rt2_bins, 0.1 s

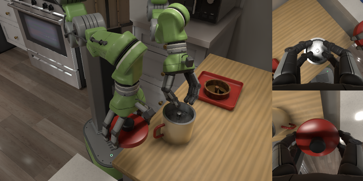R 593 -217 144, 0 0 -100, 28 -96 0, 107, tips 18 -62 147, 18 61 147, -18 62 147, -18 -62 147. L 582 -21 163, 52 -13 -85, -24 -97 0, 27, tips 18 22 147, 18 -21 147, -18 -21 146, -18 21 146. Base. Camera 1003 -410 662, -68 36 -64, 47 88 0

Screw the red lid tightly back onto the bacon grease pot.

0 128 128 128 128 128 128 70 128 128 128 128 128 128 128 128 128 128 128 128 126 129 129 128 128 128 202 128 128 128 128 128 128 128 128 128 128 128 128 128 128 128
